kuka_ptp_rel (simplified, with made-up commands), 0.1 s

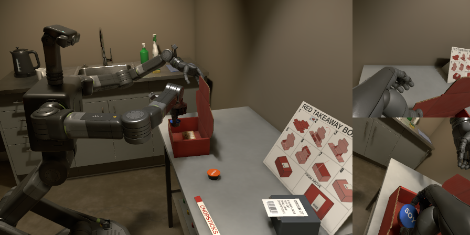R joints 95 21 -85 83 100 -55 -16, 528 56 956, 2 6 -100, 26 96 7, 29, tips 16 14 124, 15 70 126, 7 45 63, -10 42 56, -22 42 51. L joints 82 45 -48 72 93 -62 41, 656 224 1097, 5 -79 -61, -100 -7 1, 51, tips 15 -14 124, 21 -80 126, 4 -80 125, -13 -80 121, -27 -83 110. Torso joints 240. Base. Camera 382 -1201 1530, 11 91 -40, 99 -13 -3

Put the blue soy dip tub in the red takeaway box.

R: PTP_REL {A1 -1.50, A2 -0.16, A3 -0.37, A4 -0.40, A5 -0.92, A6 1.01, A7 -0.59}
R: GRIP(13.3)
L: GRIP(50.7)
